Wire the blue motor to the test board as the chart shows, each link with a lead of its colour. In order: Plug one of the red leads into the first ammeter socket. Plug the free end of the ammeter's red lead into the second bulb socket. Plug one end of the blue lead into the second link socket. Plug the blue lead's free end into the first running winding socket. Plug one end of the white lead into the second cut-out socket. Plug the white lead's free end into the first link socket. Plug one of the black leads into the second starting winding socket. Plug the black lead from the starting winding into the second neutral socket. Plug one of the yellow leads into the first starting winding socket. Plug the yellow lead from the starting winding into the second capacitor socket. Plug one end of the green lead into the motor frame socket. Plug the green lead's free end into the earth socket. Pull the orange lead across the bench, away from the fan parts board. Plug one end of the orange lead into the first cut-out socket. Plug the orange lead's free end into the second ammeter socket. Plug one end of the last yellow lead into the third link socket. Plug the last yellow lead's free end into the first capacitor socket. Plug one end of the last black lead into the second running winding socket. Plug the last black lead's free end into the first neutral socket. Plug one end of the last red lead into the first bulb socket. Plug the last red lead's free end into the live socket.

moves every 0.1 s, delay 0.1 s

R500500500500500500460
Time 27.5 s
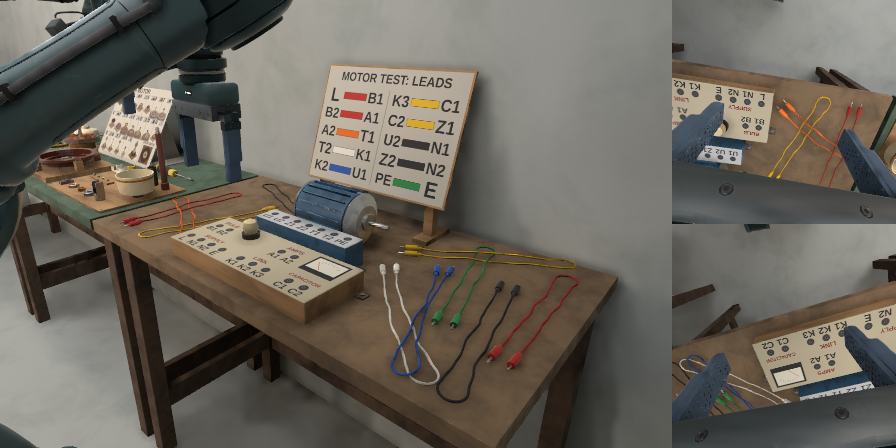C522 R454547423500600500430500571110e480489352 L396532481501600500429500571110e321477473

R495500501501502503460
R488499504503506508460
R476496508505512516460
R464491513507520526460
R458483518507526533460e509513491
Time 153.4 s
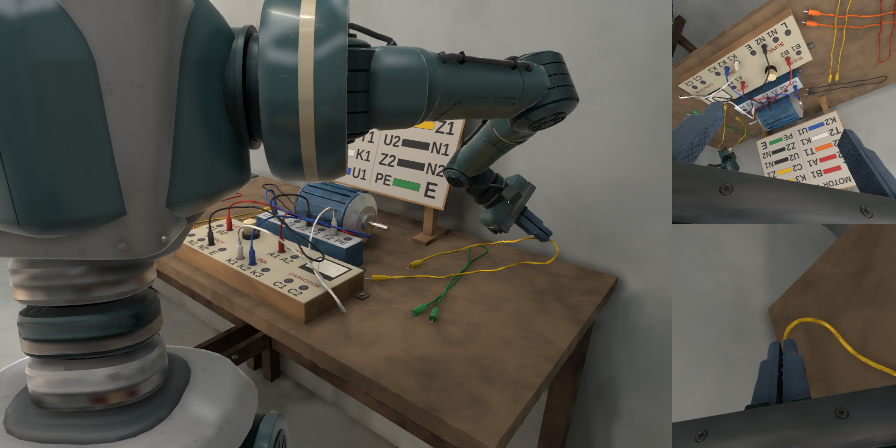C522 R607594466578561488442566452002e565517411 L400515467542586530483475595110e319490409

R534532504
R523522504
R513512503
R505505503
hold
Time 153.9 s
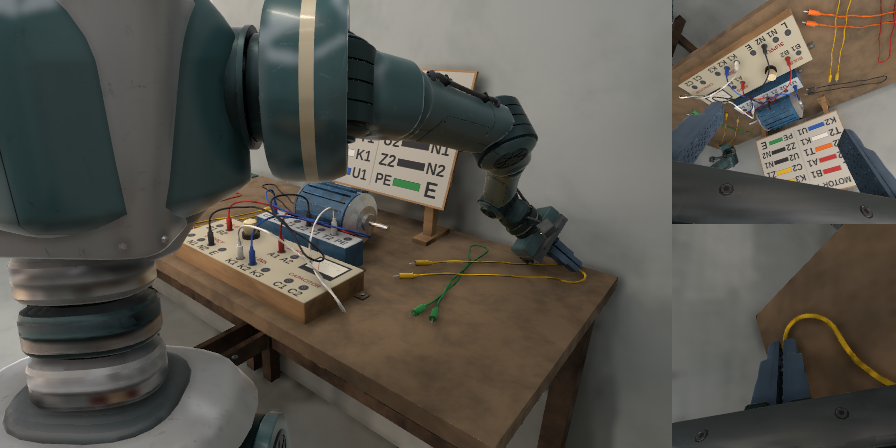C522 R624609467577562488441565452002e557531418 L400515467542586530483475595110e319490409

hold
hold
hold
R500500500500500500518
hold
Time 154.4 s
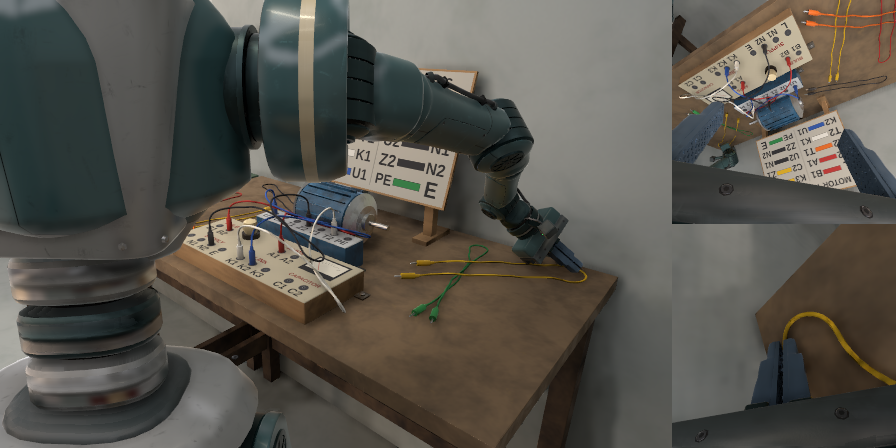C522 R624610468577562488441565452005e557532418 L400515467542586530483475595110e319490409

hold
hold
R498502498
R498497498
R497489499
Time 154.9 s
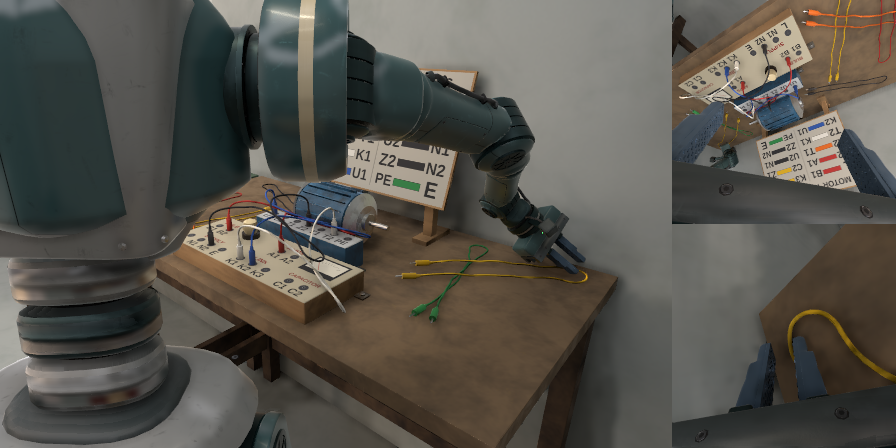C522 R624609468578562488441565452020e558531417 L400515467542586530483475595110e319490409

R497475500
R494467500501501501500e515473488
R490464499504505505500e515470484
R486465498508509509500e515474483
R481468498512514513500e513476481
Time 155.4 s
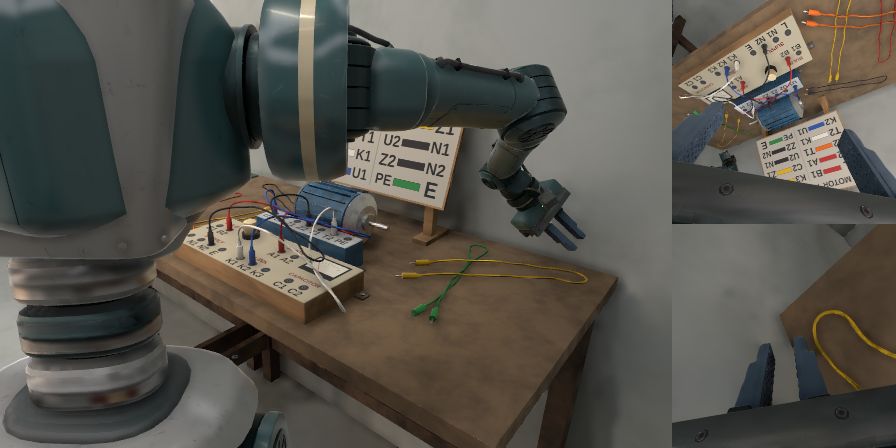C522 R620594467574566487435564458020e564520412 L400515467542586530483475595110e319490409

R475472498514518517500e511482481
R469476498514520518500e509487483
R466480497513521518500
R463485498511522518500
R461489498509523518500
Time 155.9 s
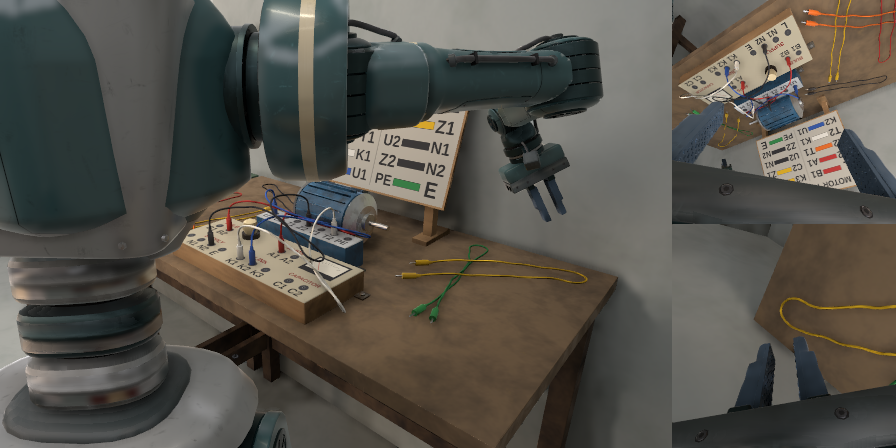C522 R605580466544588486411545499020e570511403 L400515467542586530483475595110e319490409

R460492498508524518500
R459494497506524518500
R459495497504524518500
R459495498503525518500
R459496499501524518500e501498496 Le500500500
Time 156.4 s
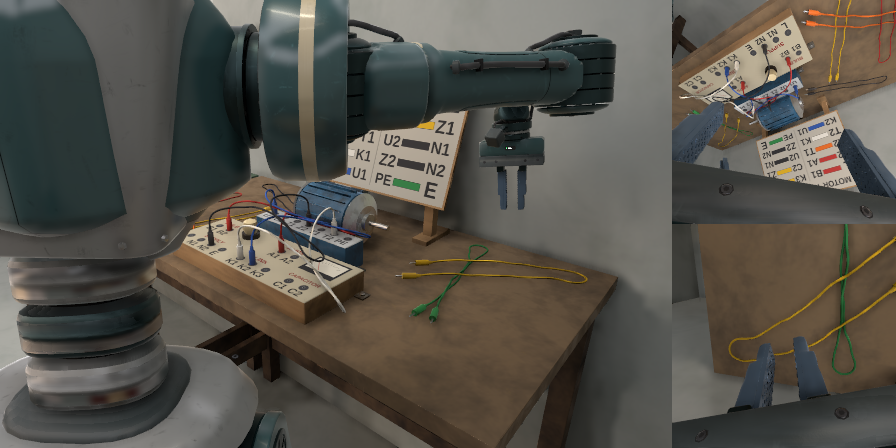C522 R583576464506599485411512545020e572510398 L400515467542586530483475595110e319490409

R459499498499524518500
R460502499498524518500
R461508498496524518500
R463513499494523519500
R467519499493523519500
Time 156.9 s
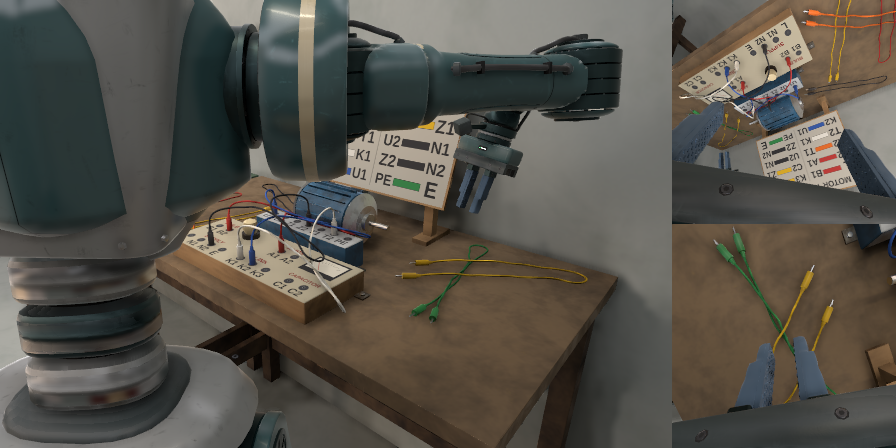C522 R561577463467594487440490580020e572511396 L400515467542586530483475595110e319490409

R472525500492522519500
R477530500490521519500
R483533501488520519500
R488533501488518518500
R493529501490514514500
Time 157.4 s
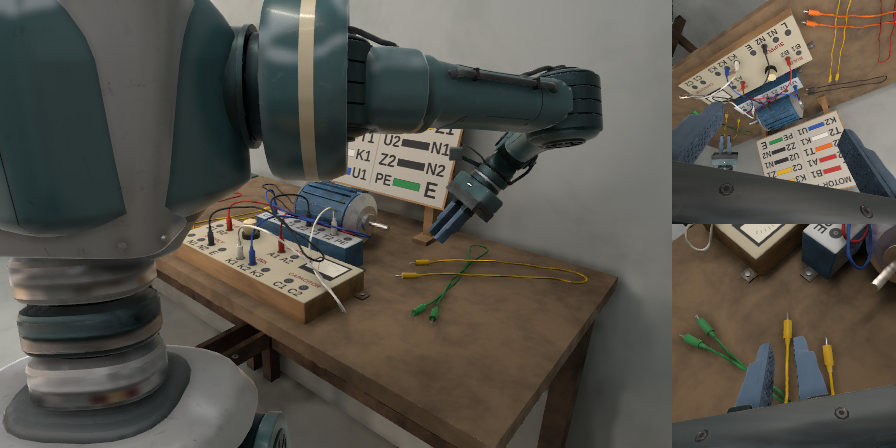C522 R548592463433574491480494598020e571520400 L400515467542586530483475595110e319490409

R496522500493510510500
R498515500
R499509500
R500503500500500500500
hold
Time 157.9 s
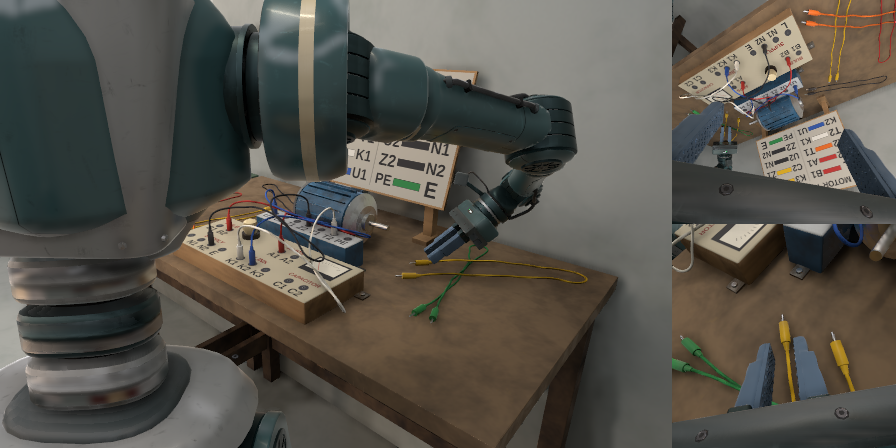C522 R546602463424564494492501600020e566528405 L400515467542586530483475595110e319490409

R500500500
hold
R497501500
R488502499500501500500
R480505498500502500500
R477512498500502500500
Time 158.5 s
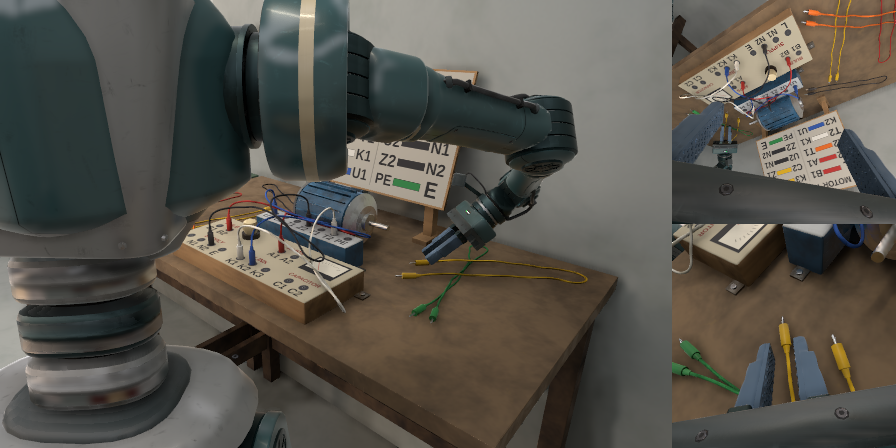C522 R544602463424564494493501600020e567528404 L400515467542586530483475595110e319490409

R480518499500502500500
R488518500
R497515500
R500511500
R500508500
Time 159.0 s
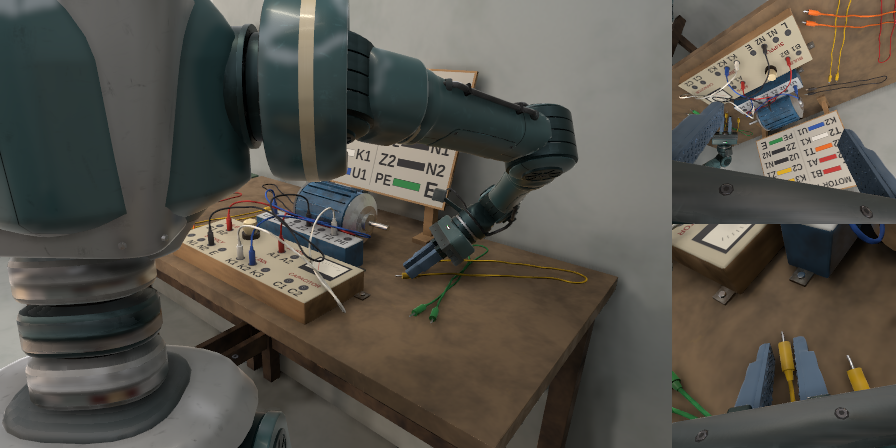C522 R536610462424564496496501600020e566531404 L400515467542586530483475595110e319490409

Re499505498
hold
R500504500500500499500
hold
hold
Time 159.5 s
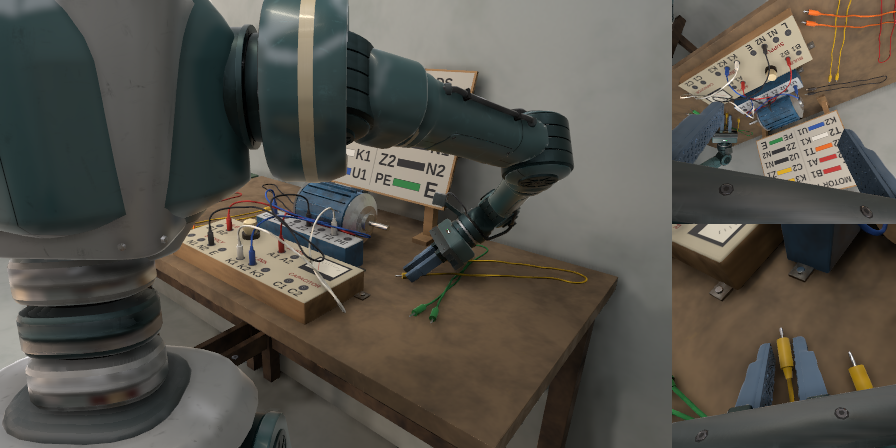C522 R536611462423564496496501600019e566533404 L400515467542586530483474595110e319490409

R500504500500500499481
hold
hold
hold
R500501500
R500493500
